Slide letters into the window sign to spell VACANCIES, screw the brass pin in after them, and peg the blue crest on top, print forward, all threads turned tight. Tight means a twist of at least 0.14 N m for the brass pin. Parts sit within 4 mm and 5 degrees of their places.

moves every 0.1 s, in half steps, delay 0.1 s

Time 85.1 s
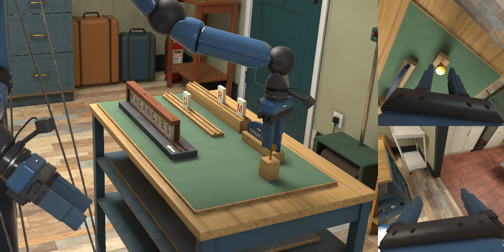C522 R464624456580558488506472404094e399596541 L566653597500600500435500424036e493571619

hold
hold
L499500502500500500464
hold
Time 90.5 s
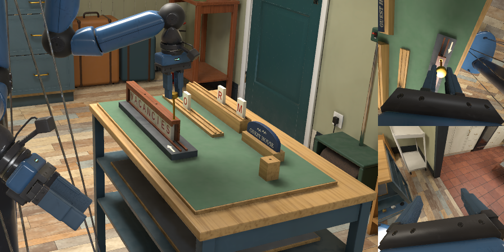C522 R464624456580558488506472404094e399596541 L498634639505600499415504448024e418595636

L500502500499494502500
L500514500499470502500
L502528501499442504500
L503540500498430506500
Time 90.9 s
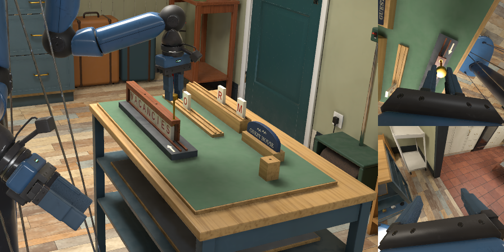C522 R464624456580558488506472404094e399596541 L498637639504600499424503435024e418595636

L501544498497428503500
L500540500499428502500
L500536500500434500500
L500530500500460500500
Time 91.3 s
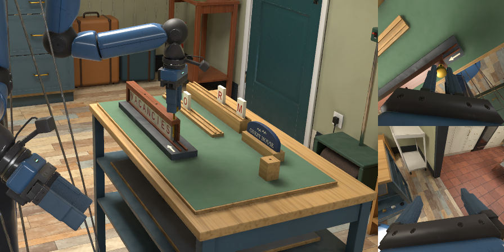C522 R464624456580558488506472404094e399596541 L499647639502600500475500403024e418595636

L498522499500494500500
L500512500500544500500
L499506502500588500500
L499506502502606501500
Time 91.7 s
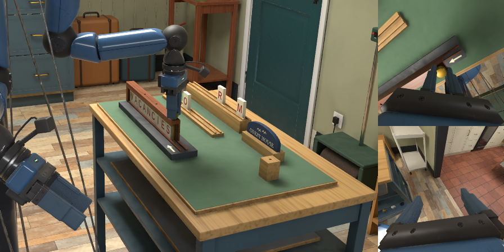C522 R464624456580558488506472404094e399595541 L499650639502600499458500409024e418595636

L499506502502610501500
L499506502502610501500
L497506500502610501500
L497506500502610501500
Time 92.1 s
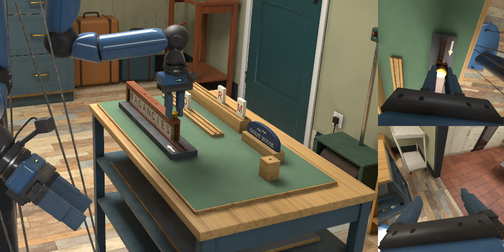C522 R464624456580558488506472404094e399596541 L499650640501600499402501479024e419595636

L497504500502610501500
L497504500502610501500
L497504500502610501500
L497504500502610501500
